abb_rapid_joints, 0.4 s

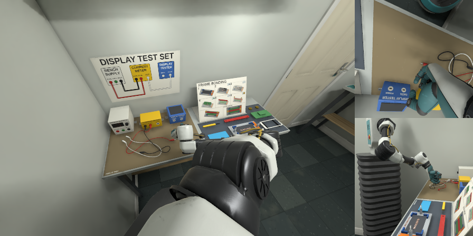R joints -39 53 124 0 -63 -74, 306 -488 102, 58 -77 -29, 6 38 -92, 8, tips 17 30 106, 18 63 108, 6 43 74, -10 40 66, -21 39 59. Torso joints 455. Base. Head -55 46. Camera 35 -72 706, 40 -57 -72, -82 -57 0
MoveAbsJ [-39.5,53.5,124.3,0.3,-63.0,-74.4], vmax, fine, tool0;
g_MoveTo 8.2;
Set_thumb [17.3,30.1,106.0];
Set_index [17.8,63.4,107.6];
Set_middle [6.4,43.3,73.8];
Set_ring [-9.8,40.0,65.9];
Set_little [-21.0,39.5,59.4];
Set_torso [454.8];
Set_base [0.0,0.0,0.0];
Set_head [-55.1,45.9];

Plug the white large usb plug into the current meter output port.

MoveAbsJ [-25.0,39.8,118.6,-4.2,-69.3,-70.2], vmax, fine, tool0;
g_MoveTo 8.6;
Set_index [17.6,63.5,108.3];
Set_middle [6.4,43.4,74.0];
Set_ring [-9.8,40.0,66.0];
Set_little [-20.7,39.5,59.5];
